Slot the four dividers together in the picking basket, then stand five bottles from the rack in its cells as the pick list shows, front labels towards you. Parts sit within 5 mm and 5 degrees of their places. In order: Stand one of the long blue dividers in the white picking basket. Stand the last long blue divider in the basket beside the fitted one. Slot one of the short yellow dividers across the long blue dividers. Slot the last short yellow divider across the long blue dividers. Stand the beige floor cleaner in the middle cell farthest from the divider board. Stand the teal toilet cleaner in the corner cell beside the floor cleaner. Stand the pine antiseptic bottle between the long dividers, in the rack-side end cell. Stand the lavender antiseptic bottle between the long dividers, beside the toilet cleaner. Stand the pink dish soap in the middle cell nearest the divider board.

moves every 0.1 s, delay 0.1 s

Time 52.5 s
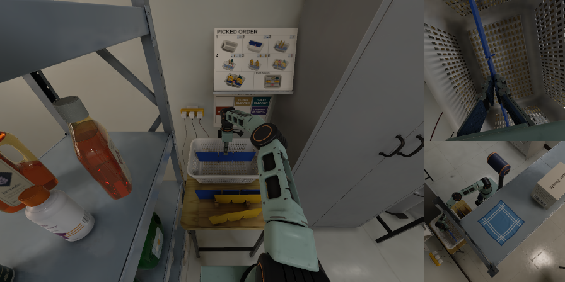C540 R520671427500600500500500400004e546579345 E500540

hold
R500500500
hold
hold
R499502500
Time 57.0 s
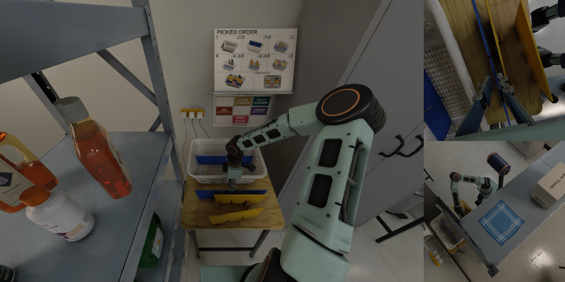C540 R523670362501600500500500400015e570539320 E500540

hold
hold
R500503501
R500508501
R500515500501499500500
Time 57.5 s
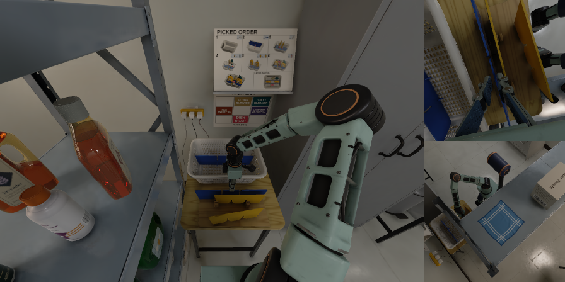C540 R523671362501600500500500400015e570540321 E500540

R500518500
R499515500
R499510500500500501500
R500505500
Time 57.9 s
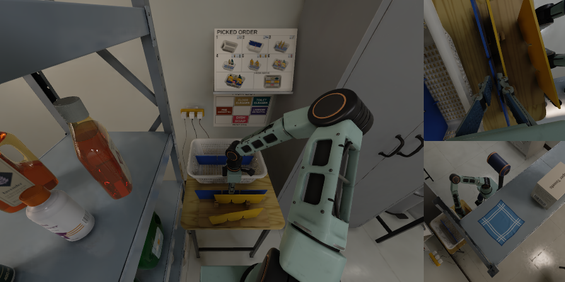C540 R523677362501600500500500400015e569543324 E500540

hold
R500500500
R500500500500500500485
hold
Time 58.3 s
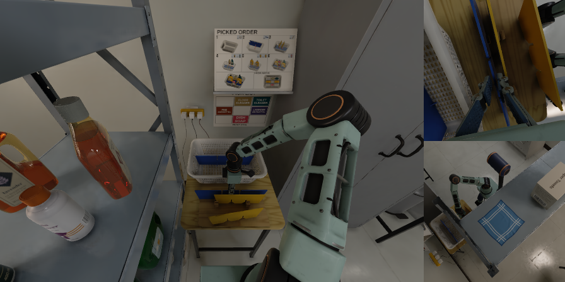C540 R523679362500600500501500400015e569544324 E500540

hold
hold
hold
hold
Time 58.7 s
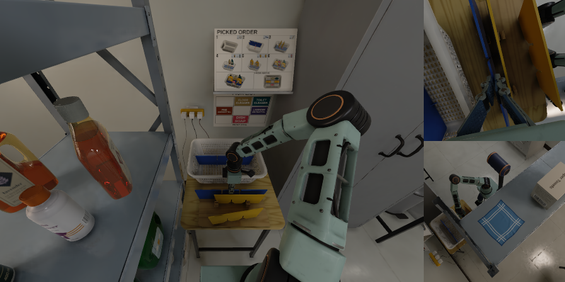C540 R523679362500600500501500400004e569544324 E500540

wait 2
R500494500
R500487500
R500476500
R500466500e505482482
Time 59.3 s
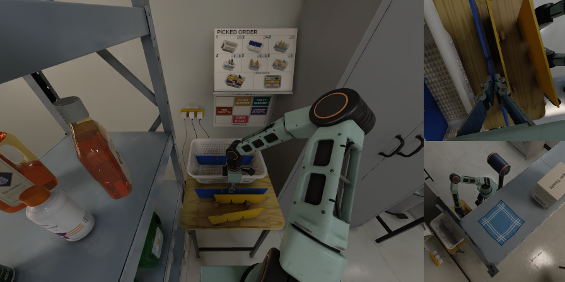C540 R523675362500600500500500400004e569542323 E500540

R501455499e506477476
R501450499e504476474
R500448500e502476473
R500450502e501480475
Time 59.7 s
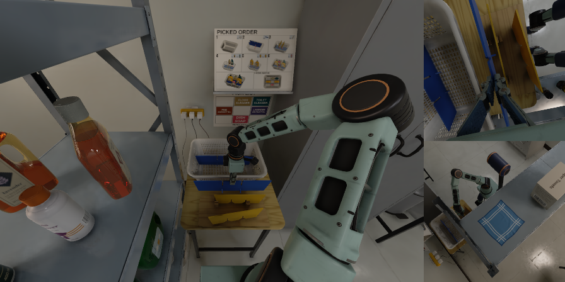C540 R523655362500600501501501400004e571532313 E500540

R499458509e500487485
R498467517e498496497
R497480530e496507512
R496491541500501500500e495517524
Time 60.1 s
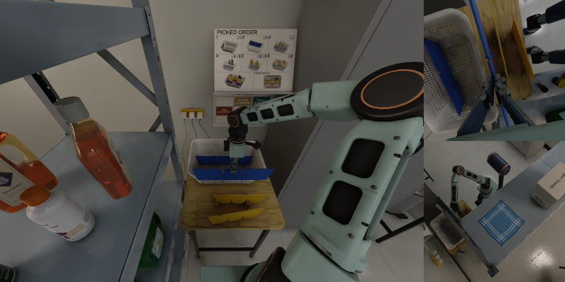C540 R523638368500600500501500400004e571526306 E500540

R496499548e492523531
R495502550e489526532
R494504549e487527531
R495507546e485527530
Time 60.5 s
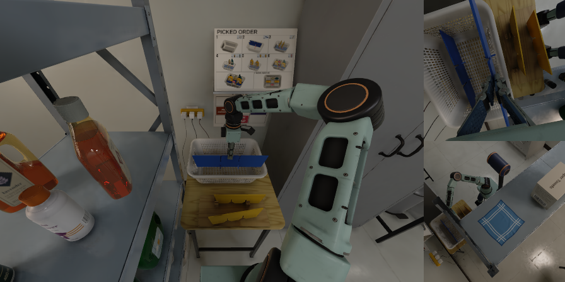C540 R520637391500600499500499400004e566539322 E500540

R497512540501501499500e485526526
R497518533
R497526524
R499533515
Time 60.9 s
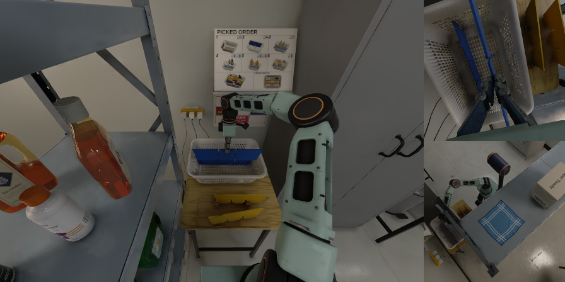C540 R519643405500600499499499400004e561548331 E500540

R500538507
R500542502
R500542500e503522508
R500539500e502522508
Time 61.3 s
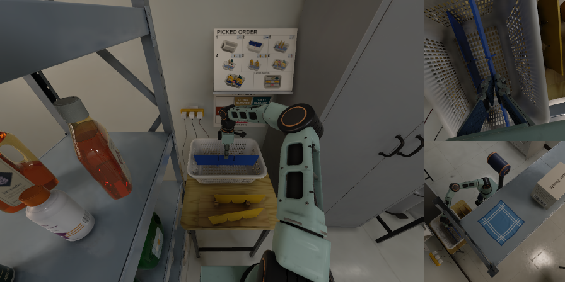C540 R518661408501600500499500400004e559558336 E500540

R500528500
R500517499
R500508499
hold
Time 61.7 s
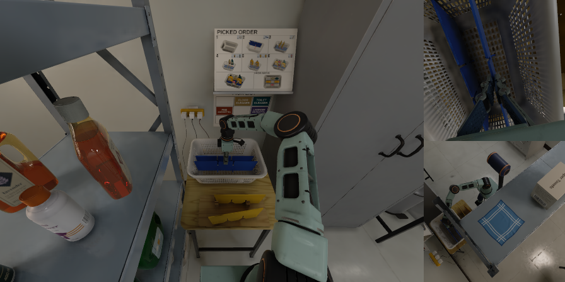C540 R519672408501600500499500400004e559565339 E500540

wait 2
R500501500
R500503501500499500500
R500507501
R500510500500499501500
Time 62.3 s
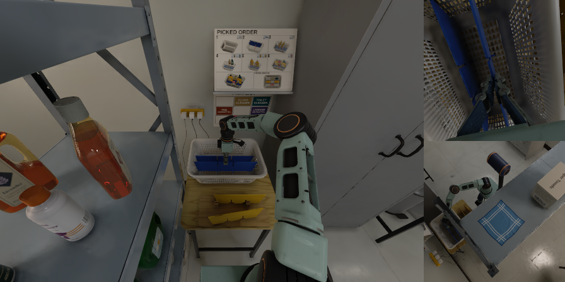C540 R519673408501600500500500400004e559566339 E500540

R500511500
R501511500
R500510500
R500508500
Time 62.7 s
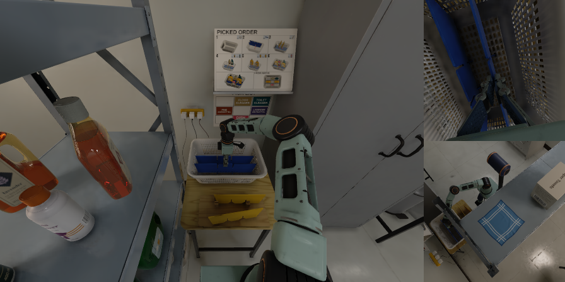C540 R519677408500600500501500400004e559568340 E500540

R500505501
R500503500
hold
hold
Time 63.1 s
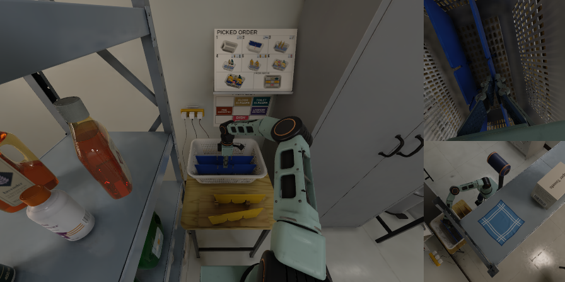C540 R519679408500600500501500400004e559570341 E500540

R500503500499500500514
hold
hold
hold
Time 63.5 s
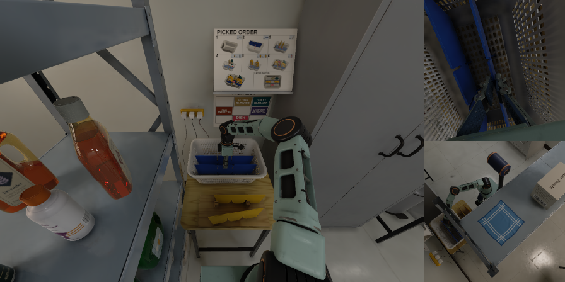C540 R519680408500600499501499400013e559570341 E500540

hold
hold
R500497500
R500492500
R500484500
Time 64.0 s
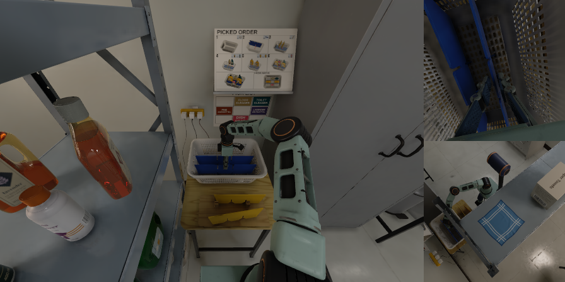C540 R519680408500600499501499400020e559570341 E500540

R500474500
R500463500
R500456500e504478490
R501456497e506478489
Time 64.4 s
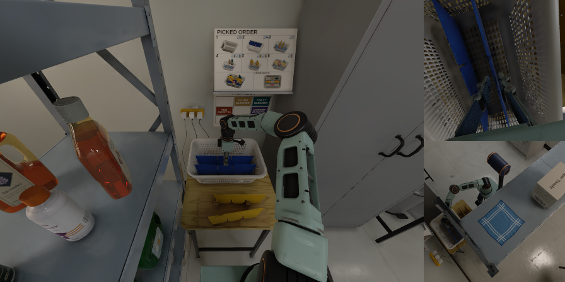C540 R519666408500600500501500400020e560561337 E500540

R503463490e506477488
R505473482e510476484
R508486472e516477481
R511496463500500500500e519476478
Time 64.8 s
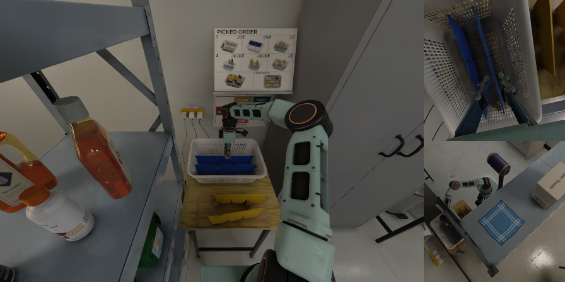C540 R520652402500600500501500400020e564550330 E500540

R513503458e519477476
R513507455e518479476
R512508454e516481476
R513508454
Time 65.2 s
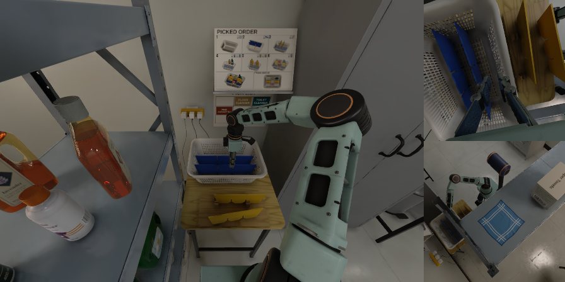C540 R525653385500600501501501400020e571542322 E500540

R513508454
R512511457
R510517464
R508523472
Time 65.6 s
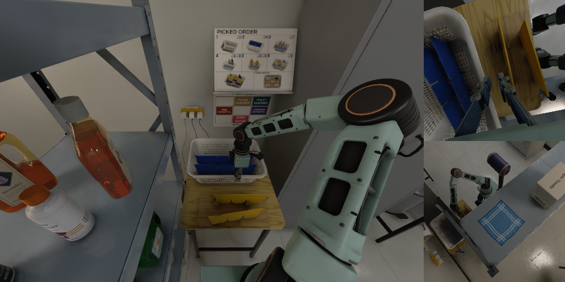C540 R531657366500600501500501400020e575533312 E500540

R506527481
R503525488e504511509
R502518493
R501509496
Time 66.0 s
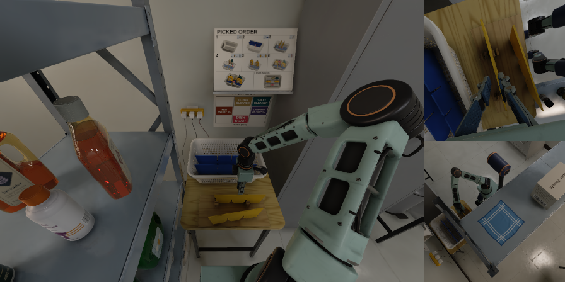C540 R533669356500600500500500400020e576536313 E500540

R500503499
hold
hold
R500500500
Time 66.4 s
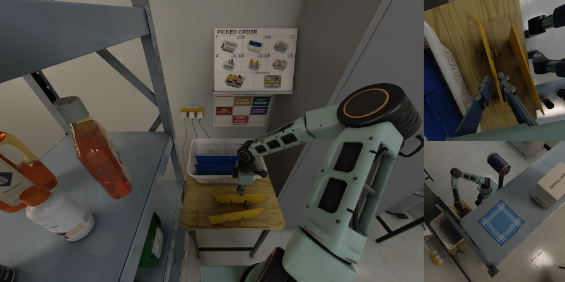C540 R534670355500600500500500400020e576536313 E500540

R500501500
R500504500
R500509500
R500514500
R500517500
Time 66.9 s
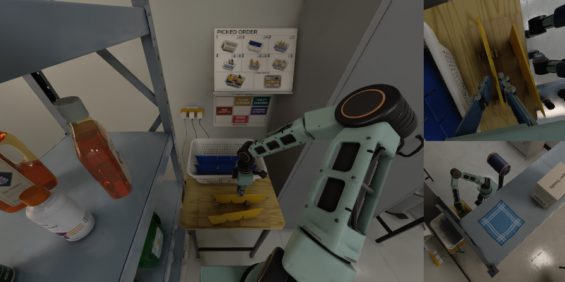C540 R534672355500600500500500400020e576537314 E500540

R500519501
R500517500
R500511500
R501505500
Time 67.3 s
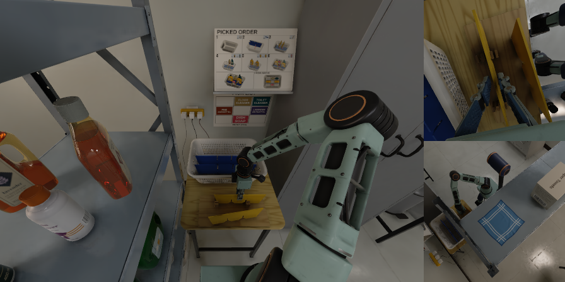C540 R534681355500600499500499400020e575543319 E500540

R500502500
hold
hold
R500500500500500500480
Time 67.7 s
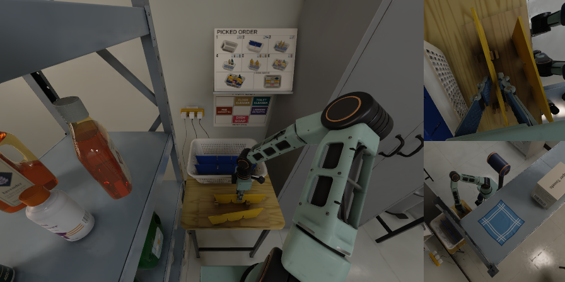C540 R534681356500600500500500400020e575543320 E500540

hold
hold
hold
hold
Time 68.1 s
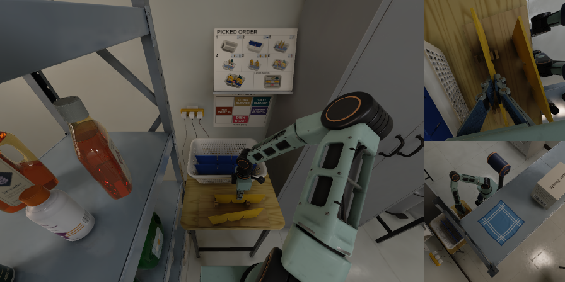C540 R534681356500600500500500400004e575543320 E500540

hold
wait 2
R500494500
R500486500
R500475500
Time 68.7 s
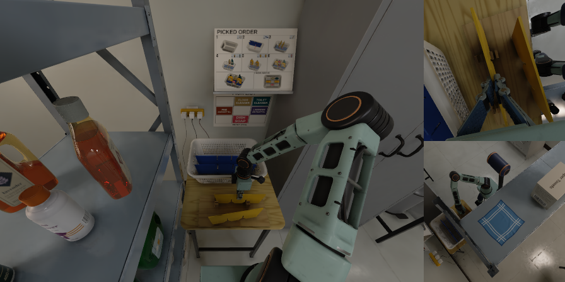C540 R534681355500600500500500400004e575542319 E500540

R501464500e505481479
R500454500e506477472
R500450500e503476470
R499452503499502500500
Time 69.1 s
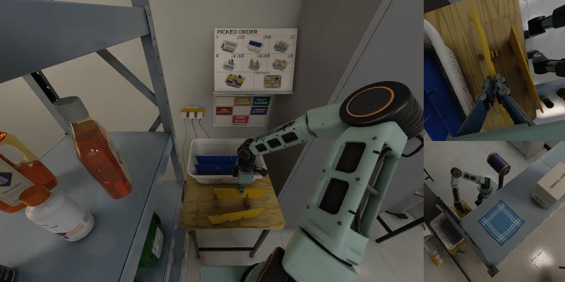C540 R534663356500600500500500400004e576531307 E500540

R498457507499505500500
R494467514500510501500
R491478520500514501500
R489486524500517500500
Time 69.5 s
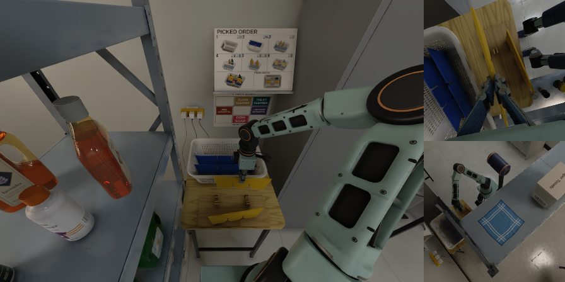C540 R532646360500600500489500401004e573525302 E500540

R489489526500519500500
R489491527500519500500
R489493527501519500500
R488497526501519500500e489507517
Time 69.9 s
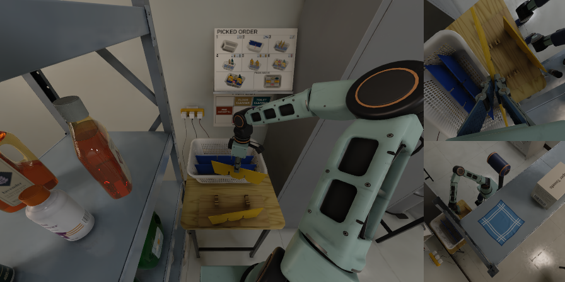C540 R528641370500600499465499406004e569526307 E500540

R488498526501519500500e489509519
R489500526501519500500e487510518
R489501526501519500500e486510518
R488501526501519500500e485511518
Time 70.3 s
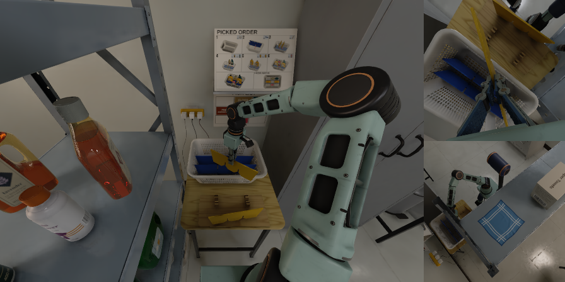C540 R522641383500600500437500422004e562531317 E500540

R489501526501519500500
R489502526501519500500
R489501526501519500500
R488501526501519499500
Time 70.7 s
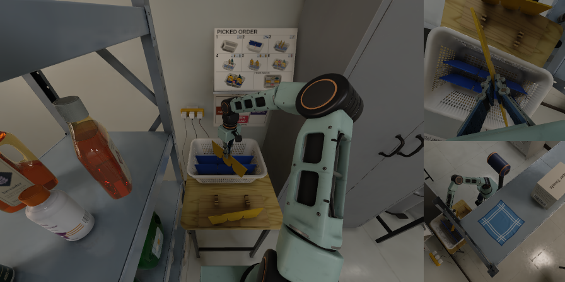C540 R517641393500600500419500441004e557535323 E500540

R488501526501519499500
R488502526501519500500
R489501526501519500500
R489501526501518500500
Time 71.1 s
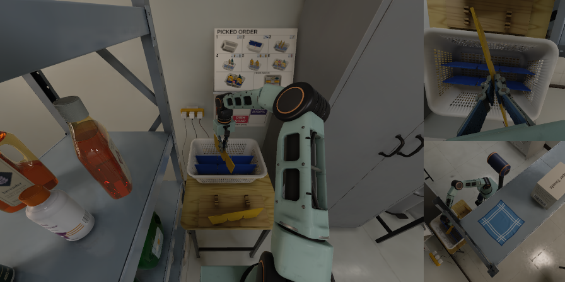C540 R512642406500600500404500471004e547544332 E500540

R489503525501518500500
R491510521500515500500
R494517515501511500500
R496526509501507500500
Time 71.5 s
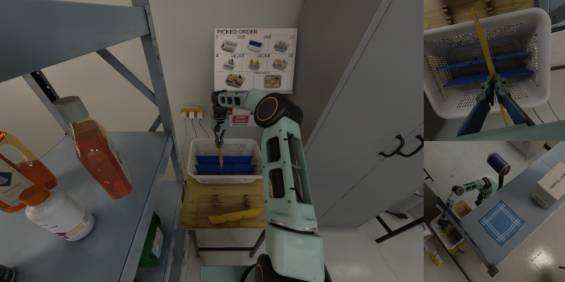C540 R507645416500600499400500495004e539553338 E500540

R498530503e500517508
R499526501
R500517500
R501508499
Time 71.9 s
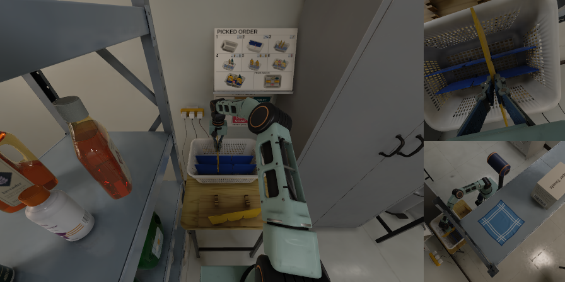C540 R506655417500600500400500499004e539558340 E500540

hold
hold
R500499500
hold
R500502501
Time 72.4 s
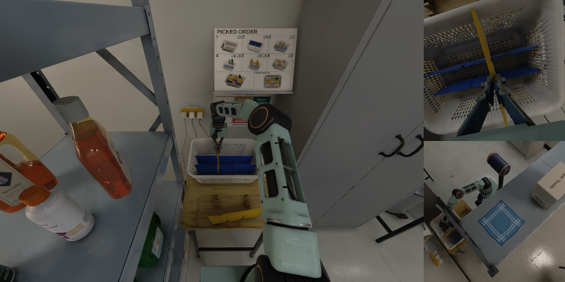C540 R507657417500600500400500499004e539559341 E500540

R501505501
R501510502
R501515502
R500519501
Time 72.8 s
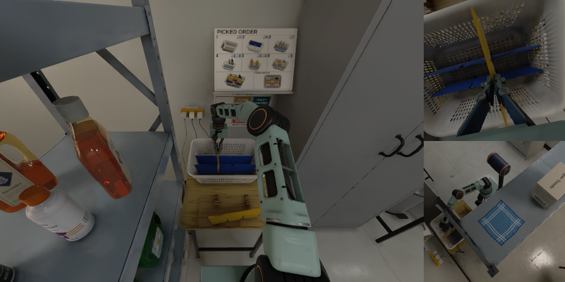C540 R507660418500600500400500499004e539561342 E500540

R500521500
R500522500
R500523500
R500523500500500500500
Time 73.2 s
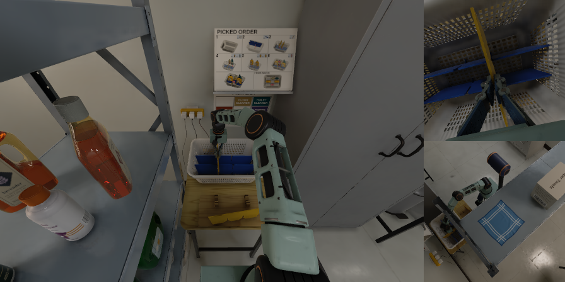C540 R507670418500600500400500499004e539566343 E500540

R500524499
R500521500
R500518500
R500513500
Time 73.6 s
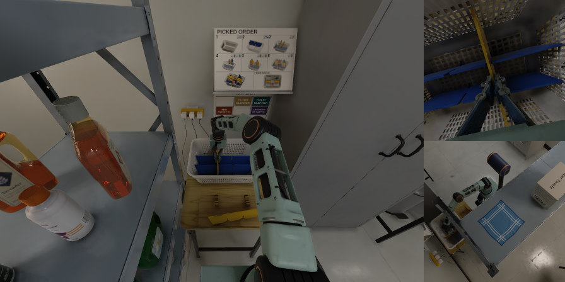C540 R507680418500600500400500499004e537573345 E500540

R500508500
hold
hold
R500502500500500500514
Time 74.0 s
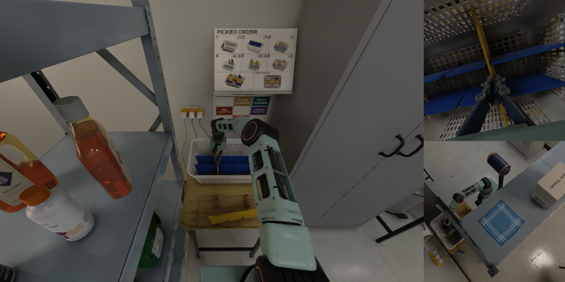C540 R507682418500600500400500499004e537574346 E500540

hold
hold
hold
R500496500
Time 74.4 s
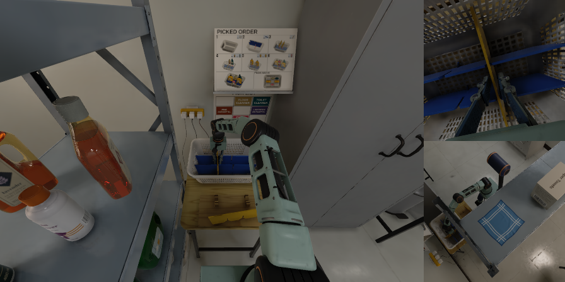C540 R507683418500600500400500499020e537574346 E500540

R500491500
R500482500
R500470500e505483496
R500460500e505478494
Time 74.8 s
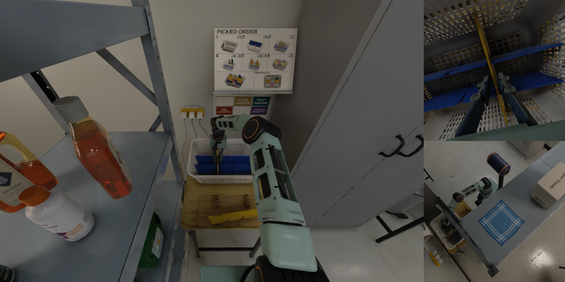C540 R507675418500600500400500499020e538569344 E500540

R501453500e504474492
R501454496500498500500e505474492
R502462491499495500500
R504473486499491500500
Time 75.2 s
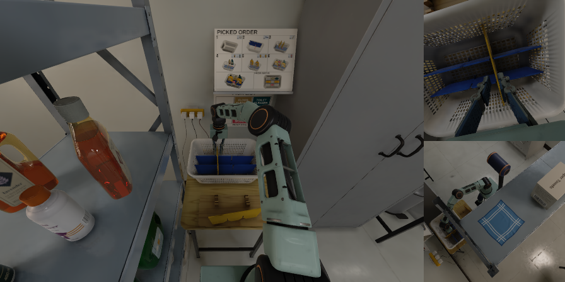C540 R507658417500600500400500497020e540560341 E500540

R505485479500487500500
R505495474500484500500
R506500471499482500500
R507502470499481500500
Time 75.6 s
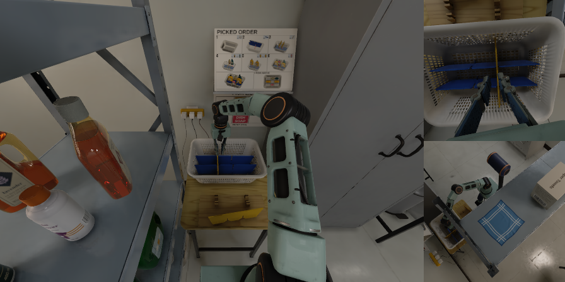C540 R510652405500600501404500472020e547547334 E500540

R507502470499481500500
R507502470499481500500
R506502470499481500500e517487486
R507501470499482500500
